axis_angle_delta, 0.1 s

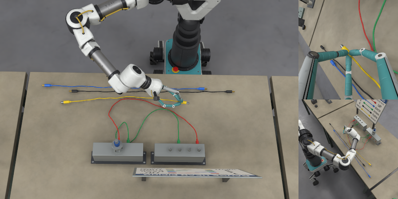R 534 -75 72, 11 76 -64, -9 -63 -77, 3, tips 0 -7 198, 6 5 199, -8 6 199. Base. Camera 1305 -237 1703, -43 1 -90, -2 100 2

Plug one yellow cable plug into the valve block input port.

position: 2.8 -1.8 0.8; rotation: -0.03 0.01 -1.00 13.4; gripper: 0.5; thumb: 0.0 1.2 -0.4; index: -1.6 -1.1 -0.8; middle: 1.6 -1.1 -0.8
base: 0.0 0.0 0.0
